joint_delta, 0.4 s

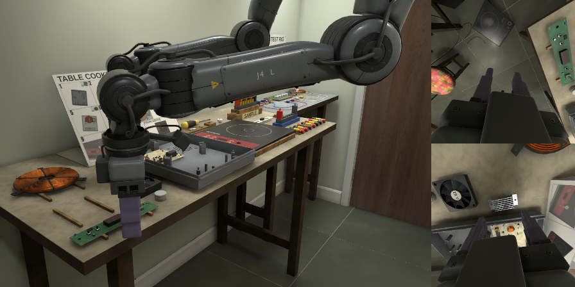R joints 15 2 1 67 -11 -83 -34, 512 -259 895, -1 0 -100, 67 -74 0, 70. L joints 12 -4 -7 72 17 -84 -9, 490 188 898, 0 -1 -100, 0 -100 1, 40. Torso joints 656. Base. Camera 467 710 1195, -21 -93 -30, -98 21 2

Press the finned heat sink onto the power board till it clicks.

R520506491450499536494500 L501500501499500500500500 B500500500
